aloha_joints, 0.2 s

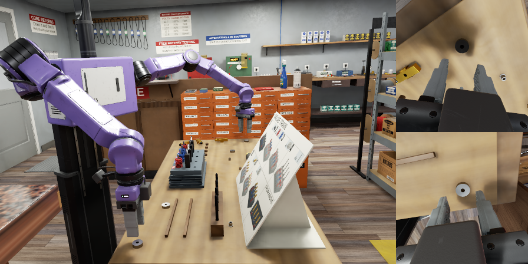R joints 111 30 27 78 -37 -55 7, 568 -301 69, 0 0 -100, 50 -86 0, 43. L joints 126 66 3 62 118 64 -149, 420 668 83, 0 -1 -100, 98 -19 0, 43. Torso joints 827. Base. Camera 1084 -742 474, -55 80 -25, 83 56 -5
[2.198, 1.146, 0.046, 1.087, 2.067, 1.125, -2.599, 0.45, 1.938, 0.520, 0.463, 1.367, -0.642, -0.965, 0.116, 0.46, 0.827, 0.000, 0.000, 0.000]

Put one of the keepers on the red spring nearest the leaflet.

[2.038, 1.144, 0.145, 0.972, 2.124, 1.125, -2.647, 0.45, 1.937, 0.521, 0.463, 1.367, -0.641, -0.965, 0.115, 0.46, 0.827, 0.000, 0.000, 0.000]
